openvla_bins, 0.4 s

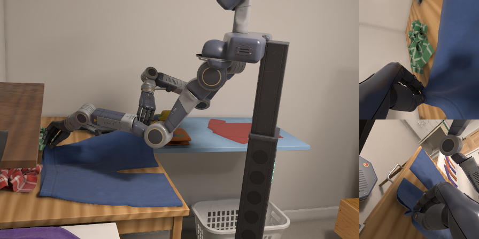R -155 19 1856, -26 95 20, 25 26 -93, 0, tips 15 43 124, 20 58 124, 3 54 126, -13 50 122, -28 52 110. L -531 108 1663, -64 77 0, 41 34 -85, 0, tips 14 -39 125, 20 -56 127, 4 -52 126, -12 -47 122, -28 -49 110. Base. Camera 1493, 9 -96 -27

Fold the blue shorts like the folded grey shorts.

129 126 125 127 128 129 0 128 128 128 128 128 128 128 128 128 128 128 128 128 128 128 129 127 126 127 128 129 0 128 128 128 128 128 128 128 128 128 128 128 128 128 128 128 128 128 128
